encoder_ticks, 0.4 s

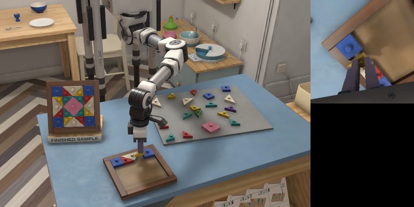R joints -16 96 97 69 82 86 -120, 844 -194 65, 0 1 -100, 93 -38 0, 11. Torso joints 678. Base. Camera 1810 -553 936, -77 33 -54, 39 92 1
1866,3141,3154,2827,2980,3024,688,11,678,0,0,2048

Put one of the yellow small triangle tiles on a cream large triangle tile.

1871,3124,3165,2817,2991,3008,702,0,678,0,0,2048
